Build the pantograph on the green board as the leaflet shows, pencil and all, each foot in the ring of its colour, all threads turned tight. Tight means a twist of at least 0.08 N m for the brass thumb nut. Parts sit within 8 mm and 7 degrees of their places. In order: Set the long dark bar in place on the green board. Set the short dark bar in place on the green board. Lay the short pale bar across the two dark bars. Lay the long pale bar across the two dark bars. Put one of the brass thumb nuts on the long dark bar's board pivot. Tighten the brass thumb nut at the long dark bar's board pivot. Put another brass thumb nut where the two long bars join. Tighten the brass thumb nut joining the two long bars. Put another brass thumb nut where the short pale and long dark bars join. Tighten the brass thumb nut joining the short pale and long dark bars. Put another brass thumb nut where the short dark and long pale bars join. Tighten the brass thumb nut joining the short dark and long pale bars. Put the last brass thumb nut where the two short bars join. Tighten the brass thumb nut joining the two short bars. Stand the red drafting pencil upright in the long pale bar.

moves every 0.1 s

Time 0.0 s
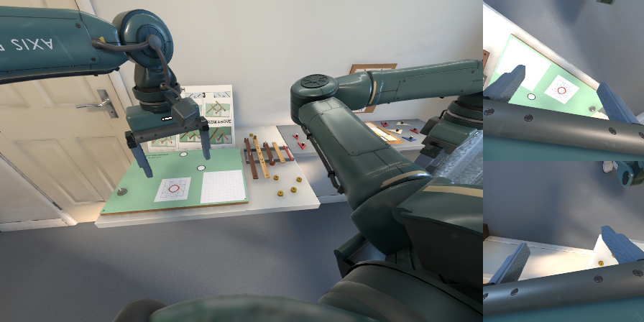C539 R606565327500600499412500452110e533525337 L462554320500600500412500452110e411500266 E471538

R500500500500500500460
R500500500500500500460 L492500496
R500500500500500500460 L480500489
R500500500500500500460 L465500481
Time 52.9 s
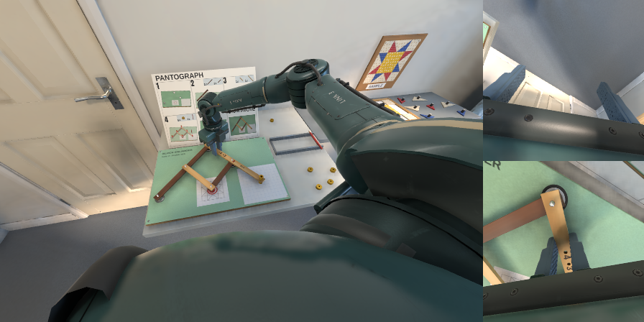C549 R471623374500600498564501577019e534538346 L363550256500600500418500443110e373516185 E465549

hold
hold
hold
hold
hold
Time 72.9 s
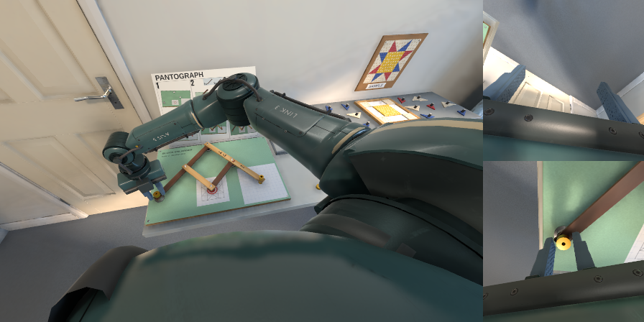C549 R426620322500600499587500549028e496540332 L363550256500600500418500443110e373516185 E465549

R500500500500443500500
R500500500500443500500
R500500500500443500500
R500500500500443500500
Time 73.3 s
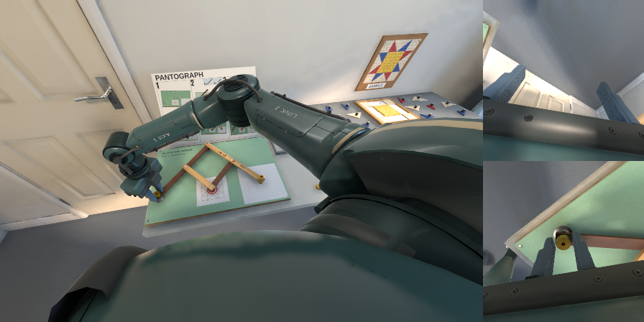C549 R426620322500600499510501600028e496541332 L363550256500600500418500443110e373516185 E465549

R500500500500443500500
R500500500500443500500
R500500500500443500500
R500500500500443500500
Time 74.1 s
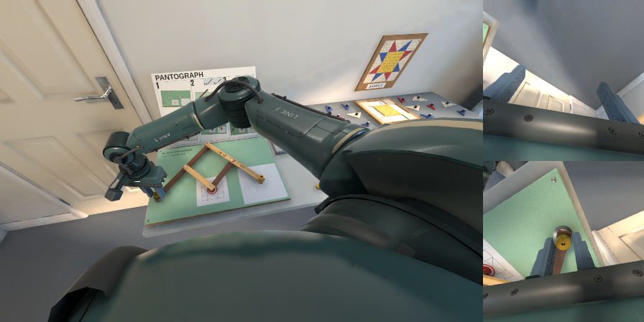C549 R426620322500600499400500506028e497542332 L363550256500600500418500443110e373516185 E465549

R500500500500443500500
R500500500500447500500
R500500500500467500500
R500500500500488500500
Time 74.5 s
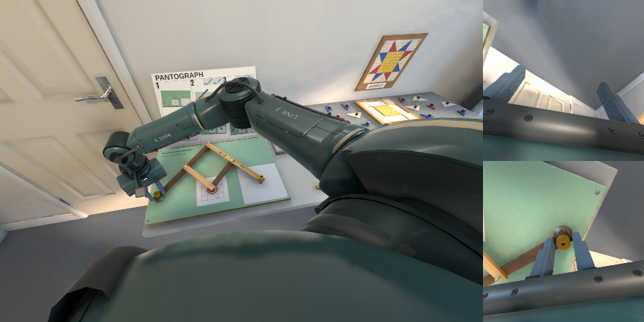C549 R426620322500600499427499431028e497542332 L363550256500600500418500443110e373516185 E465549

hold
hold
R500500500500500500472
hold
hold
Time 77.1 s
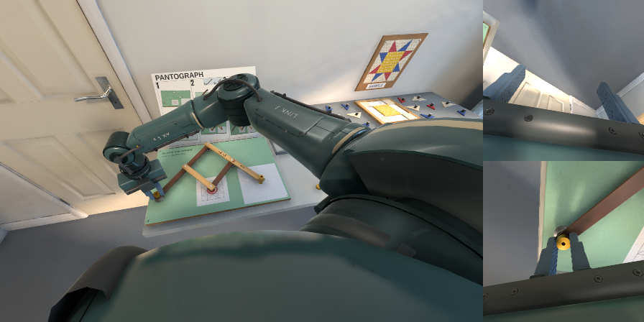C549 R426620322500600499590500544020e496540332 L363549256500600500418500443110e373516185 E465549

R500500500500557500500
R500500500500557500500
R500500500500557500500e498495499
R500500500500557500500
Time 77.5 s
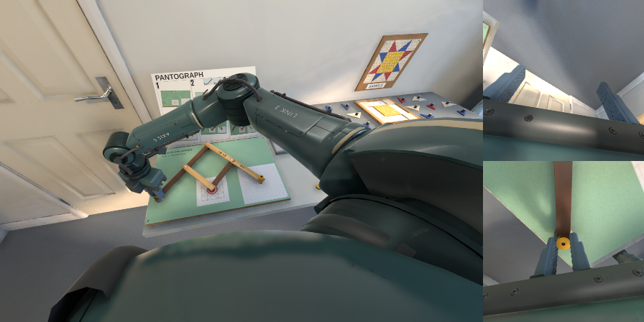C549 R426621322500600499592499461020e496540332 L363550256500600500418500443110e373516185 E465549

R500500500500544500500
R500500500499521500500
R500500500500506500500
R500500500500501500500
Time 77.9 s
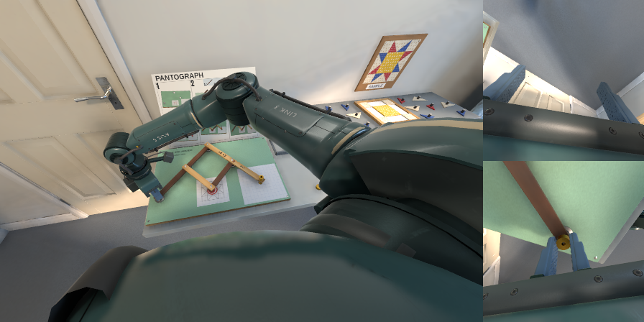C549 R426621322500600499569499428020e496540332 L363550256500600500418500443110e373516185 E465549

hold
R500500500500500500510
R500500500500500500508
hold
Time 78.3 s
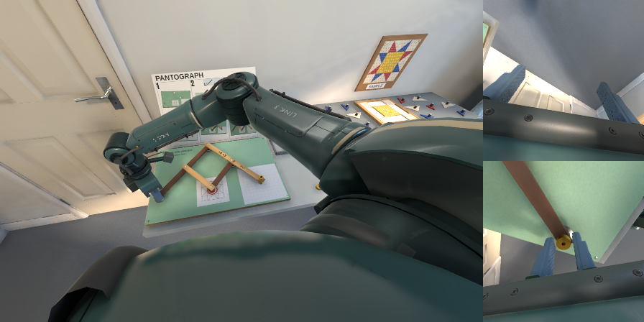C549 R426621322500600499569499428028e496540332 L363550256500600500418500443110e373516185 E465549

hold
R500500500500487500500
R500500500500464500500
R500500500500448500500
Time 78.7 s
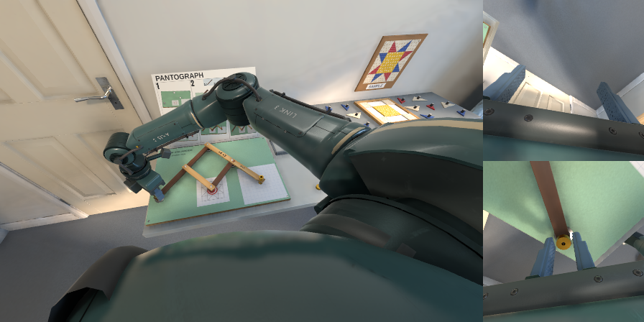C549 R426621322500600499585499448028e496540332 L363550256500600500418500443110e373516185 E465549

R500500500500444500500
R500500500500443500500
R500500500500443500500
R500500500500443500500
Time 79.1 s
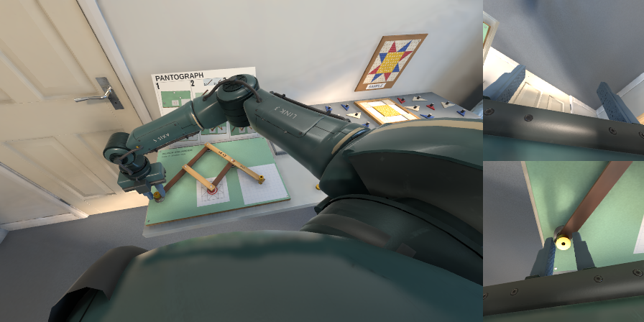C549 R426621322501600499592500539028e496541332 L363550256500600500418500443110e373516185 E465549

R500500500500443501500
R500500500500443501500
R500500500500443500500
R500500500500443500500
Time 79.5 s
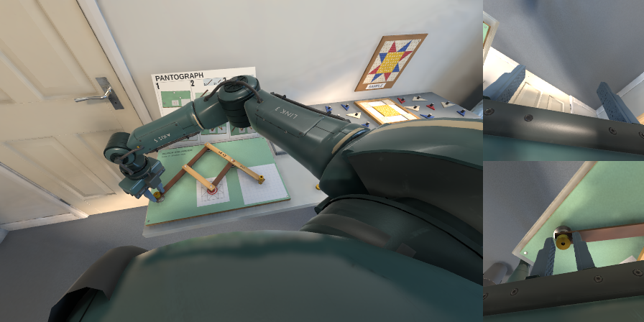C549 R426621322500600499531501595028e496541332 L363550256500600500418500443110e373516185 E465549

R500500500500443500500
R500500500500443500500
R500500500500443500500
R500500500500443500500
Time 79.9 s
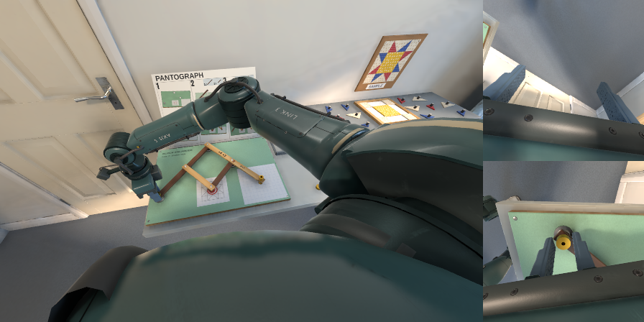C549 R426621322500600499448501585028e496542332 L363550256500600500418500443110e373516185 E465549

R500500500500443500500
R500500500500443500500
R500500500500443500500
R500500500500443500500
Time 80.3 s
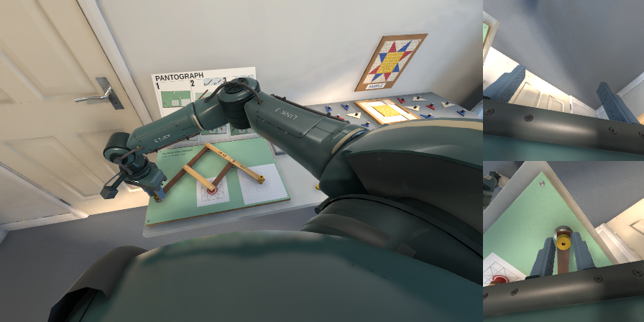C549 R426621322501600499401501517028e497542332 L363550256500600500418500443110e373516185 E465549

R500500500500443500500
R500500500500443500500
R500500500500443500500
R500500500500456500500
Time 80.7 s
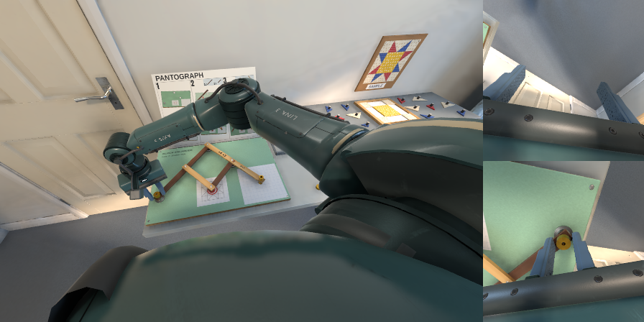C549 R426621322501600499421500438028e497542332 L363550256500600500418500443110e373516185 E465549

R500500500500479500500
hold
hold
R500500500500500500472
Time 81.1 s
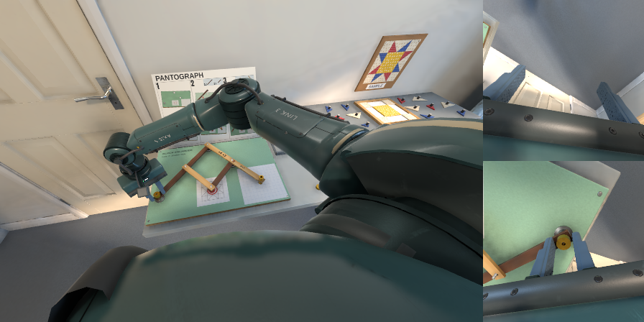C549 R426621322501600499428500430027e497543332 L363550256500600500418500443110e373516185 E465549

hold
hold
hold
R500500500500504500500
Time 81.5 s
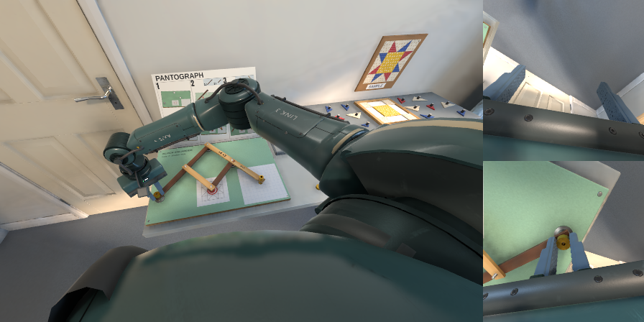C549 R426621322501600499428500431020e497543332 L363550256500600500418500443110e373516185 E465549

R500500500500523500500
R500500500500543500500e499497500
R500500500500553500500
R500500500500554500500
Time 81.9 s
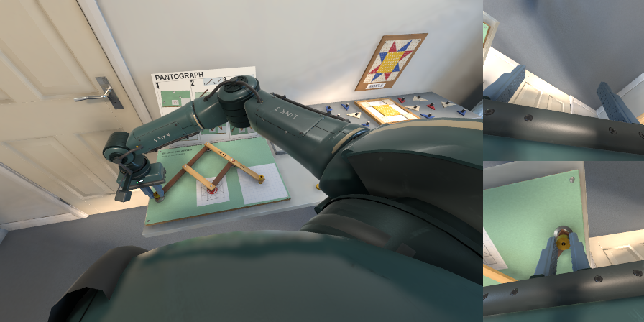C549 R426621322501600499403500477020e496541332 L363550256500600500418500443110e373516185 E465549

R500500500500554500500
R500500500500554500500
R500500500500554500500
R500500500500555500500
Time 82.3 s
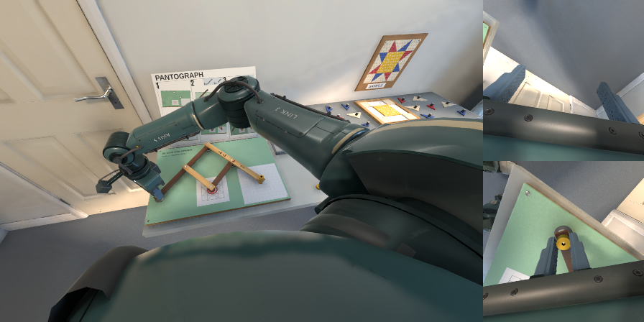C549 R426621322501600499422501563020e496542332 L363550256500600500418500443110e373516185 E465549

R500500500500555500500
R500500500500555500500e500497500
R500500500500554500500
R500500500500554500500
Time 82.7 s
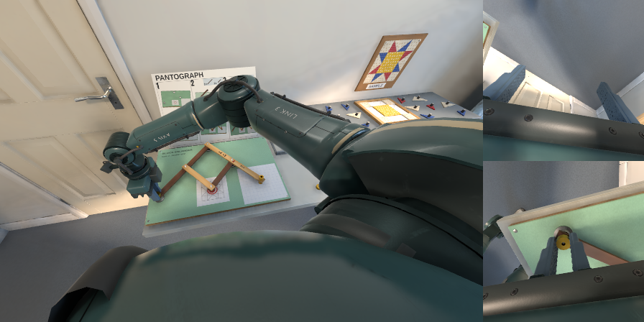C549 R426621322500600499493501600020e496541332 L363550256500600500418500443110e373516185 E465549

R500500500500554500500
R500500500500554500500
R500500500500555500500
R500500500500555500500
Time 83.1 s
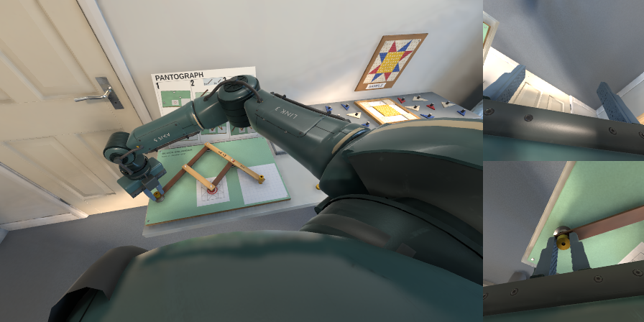C549 R426621322500600499568501573020e496541332 L363550256500600500418500443110e373516185 E465549

R500500500500555500500
R500500500500554500500e500497500
R500500500500554500500
R500500500500554500500
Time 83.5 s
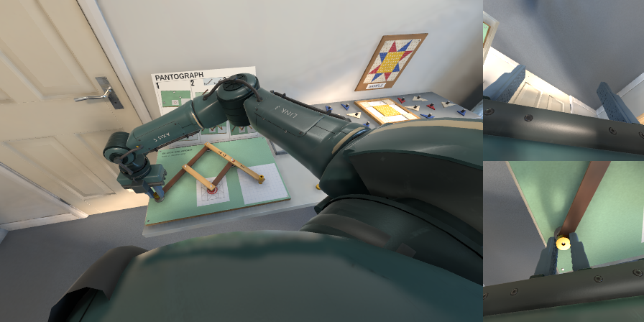C549 R426621322500600499600500501020e496540332 L363550256500600500418500443110e373516185 E465549

R500500500500555500500
R500500500500552500500
R500500500500532500500
R500500500500511500500
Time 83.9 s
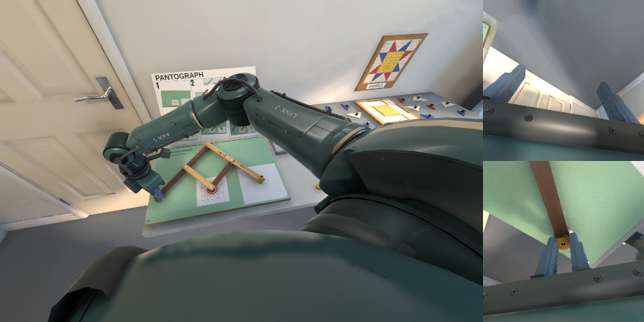C549 R426621322500600499585499447019e496540332 L363550256500600500418500443110e373516185 E465549

hold
hold
R500500500500502500513
hold
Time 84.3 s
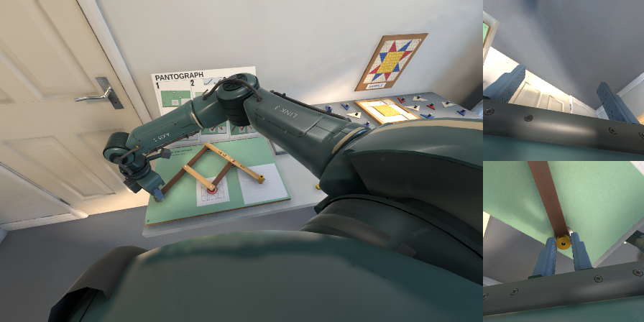C549 R426621322500600499584499445028e496540332 L363550256500600500418500443110e373516185 E465549

hold
hold
hold
hold
R501485500
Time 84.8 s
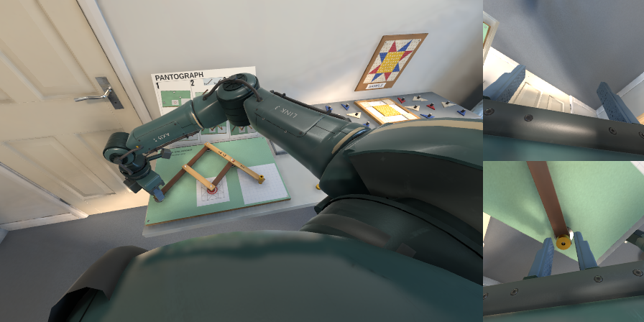C549 R426620321500600499583499445032e496540332 L363550256500600500418500443110e373516185 E465549

R505471501500499500504
R523472505500496500500e522477515
R543483509499493500500
R557492512499490500500
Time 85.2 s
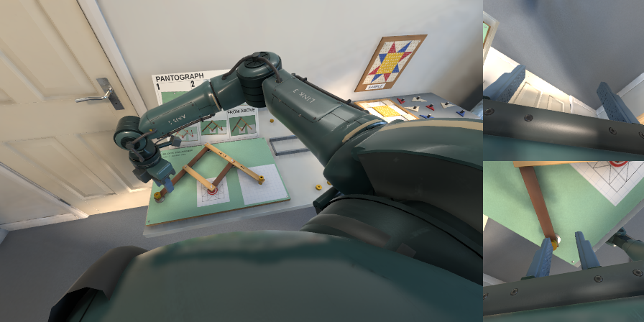C549 R439611324500600499587500451036e506533338 L363551256500600500418500443110e373516185 E465549

R564499513500488499500
R565501513500488499500
R565501513500488499500
R566501513500488499500
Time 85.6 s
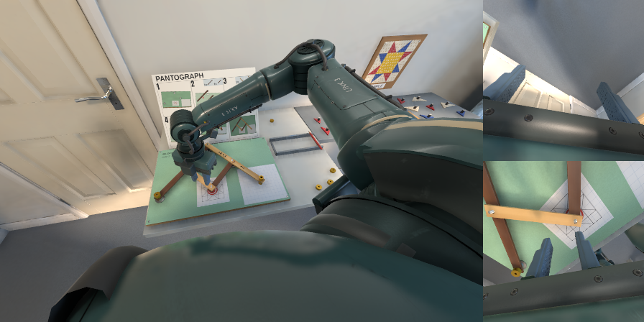C549 R467611330500600499595500468036e532530346 L363551256500600500418500443110e373516185 E465549

R565501513500488500500
R565502513500488500500e567495493
R566502513500488499500
R565501513500488499500
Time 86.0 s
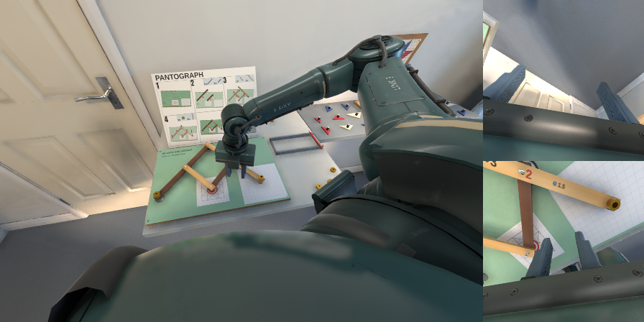C549 R496610335500600499599500486036e562528343 L363550256500600500418500443110e373516185 E465549

R565501514500488499500
R565501513500488499500
R565501513500488499500
R565501513500488499500
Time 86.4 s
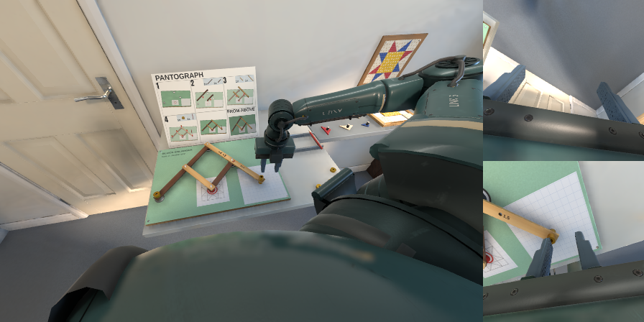C549 R524611341500600499600500504036e591532328 L363550256500600500418500443110e373516185 E465549

R565501513500488499500
R565501513500488500500
R565501513500488500500e532514448
R565501513500488499500e523516453
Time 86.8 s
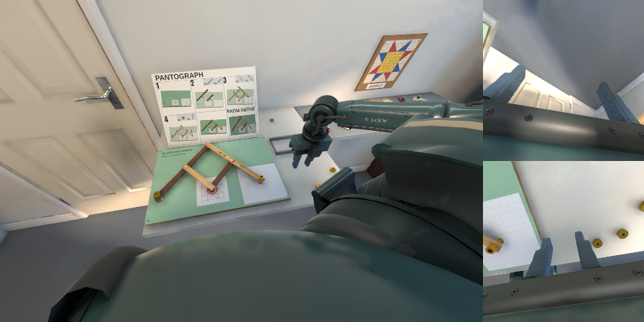C549 R553611347500600499598501521036e609538305 L363550256500600500418500443110e373516185 E465549

R564501513500487499500
R564501514500487499500
R563502513500488499500e508505473
R553505511500490500500e505504481
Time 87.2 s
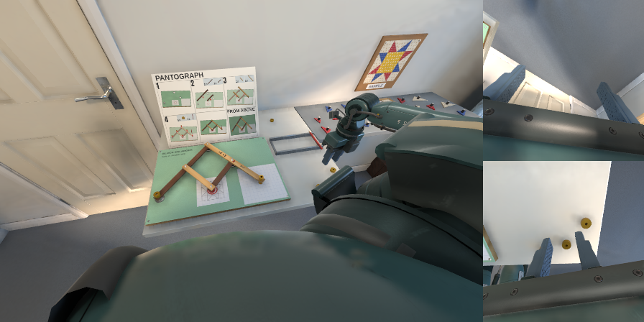C549 R580612352500600499592501538036e615542289 L363550256500600500418500443110e373516185 E465549

R540510509501492500500e502502491
R522518505e500499500
R507522502500498499500e499501504
R500514500e499501504
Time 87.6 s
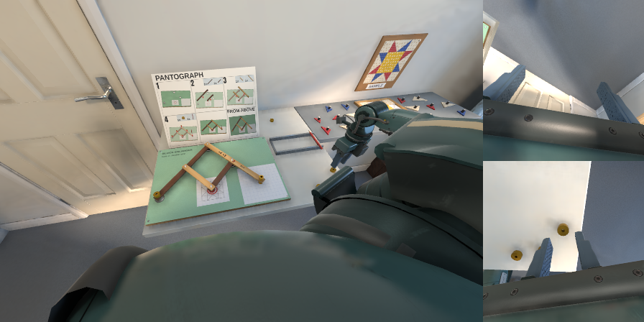C549 R589619353500600499590500544036e615542288 L363550256500600500418500443110e373516185 E465549

R500505500
hold
hold
R499510500
R499519501
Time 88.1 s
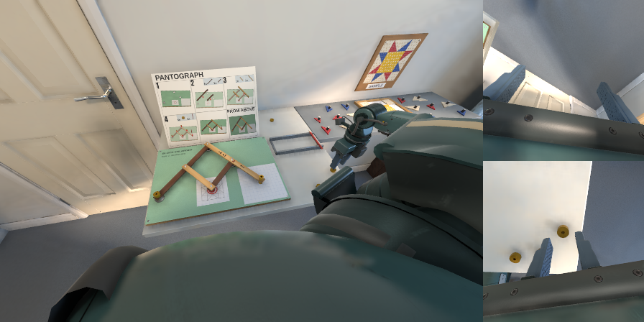C549 R588621354500600499590500544036e615542289 L363550256500600500418500443110e373516185 E465549

R499522501
R500519500
R500511499
R500504500
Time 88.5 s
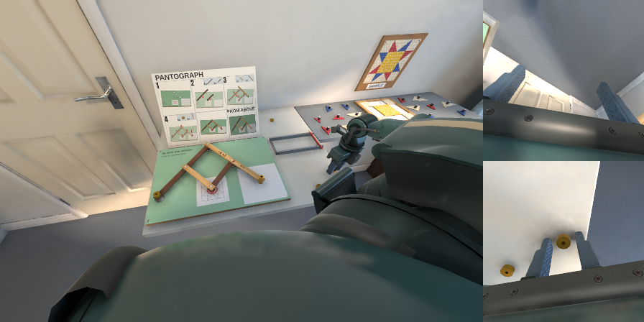C549 R588629353501600499590500544036e614541292 L363550256500600500418500443110e373516185 E465549

hold
R500500500500500500464
hold
hold
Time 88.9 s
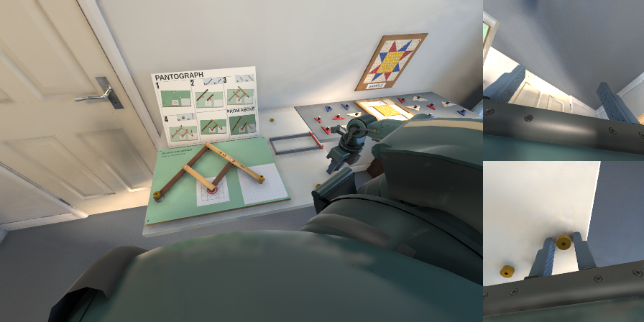C549 R588629354501600499590500544030e614541292 L363550256500600500418500443110e373516185 E465549

hold
hold
hold
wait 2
R500484500e502503492
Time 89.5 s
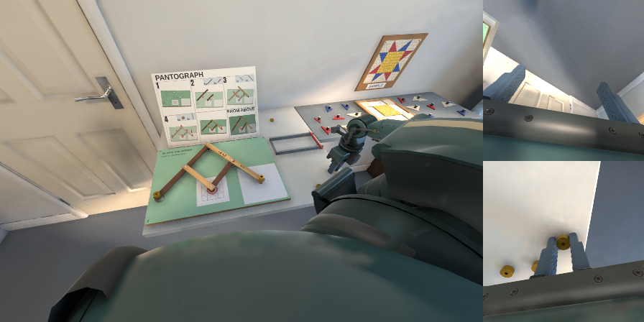C549 R588628353501600499590500544020e614541292 L363550256500600500418500443110e373516185 E465549

R499468501e503504488
R496458501500497500500e503501489
R489457502500492500500e501497497
R472471507500478500500e497494513
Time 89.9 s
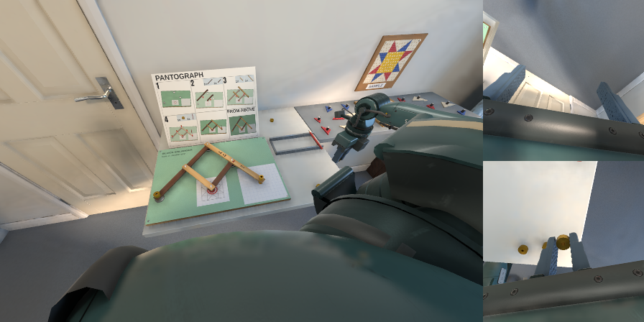C549 R585611355500600500585500552020e615542288 L363550256500600500418500443110e373516185 E465549

R453487511499463500500e491494531
R441496514499454500500e485492543
R436498515500450500500
R436499514500449501500
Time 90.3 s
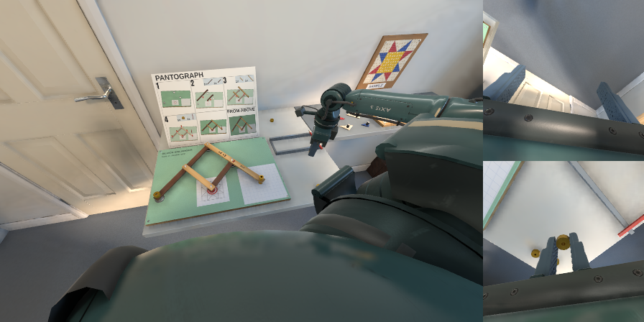C549 R562609360501600499540501592020e609538305 L363550256500600500418500443110e373516185 E465549

R435500514500449501500
R435500515500449501500
R435499515500448501500
R436499515500449501500e451487542
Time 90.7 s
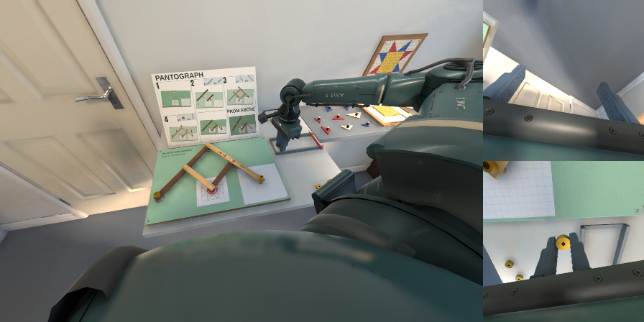C549 R531609367500600498455502589020e592532326 L363550256500600500418500443110e373516185 E465549

R435499515501449501500
R435498515501448500500
R436499514500448500500
R435498515500448501500
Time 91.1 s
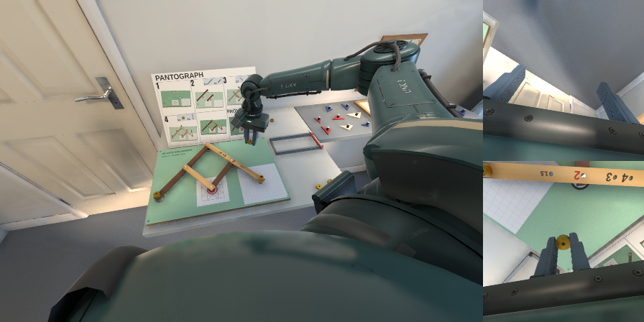C549 R502609374501600498405501532020e568529341 L363550256500600500418500443110e373516185 E465549

R435499515500449501500
R436499515501448500500e437503511
R437499514501449500500e437505505
R441498513501453501500e438509501
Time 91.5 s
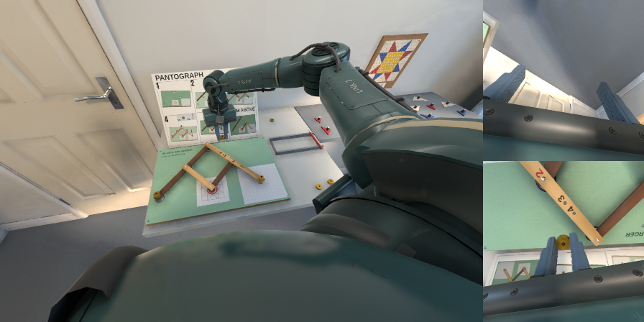C549 R474609380500600499409500458020e540531346 L363550256500600500418500443110e373516185 E465549

R449500511500459501500
R465506509500471500500
R480510506501483500500
R492508503501492500500
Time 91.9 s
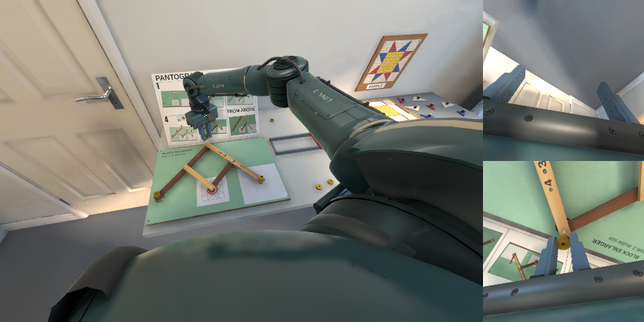C549 R461611383500600499432499427020e521536344 L363550256500600500418500443110e373516185 E465549

hold
hold
hold
R500504500
R500508500
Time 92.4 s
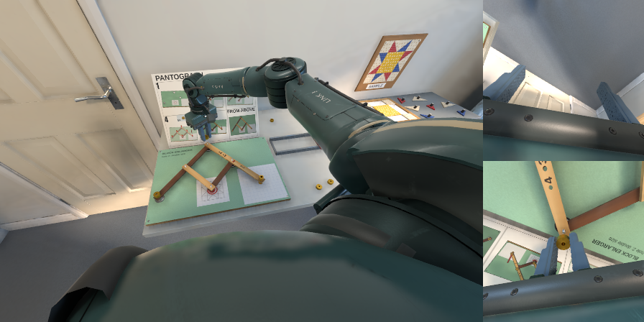C549 R460612383500600499432500427020e520537343 L363550256500600500418500443110e373516185 E465549

R500511500
R500510500
R501508500
R501506500
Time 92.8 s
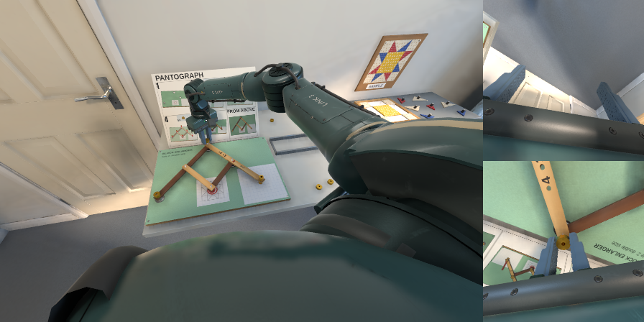C549 R460617383500600499432500426020e519539343 L363550256500600500418500443110e373516185 E465549

hold
hold
hold
R499502500
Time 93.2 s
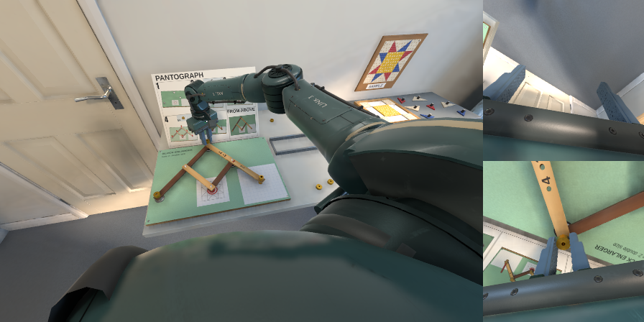C549 R461617383500600499432500427020e519540343 L363550256500600500418500443110e373516185 E465549

R499504500
R500505500
R500505500
hold
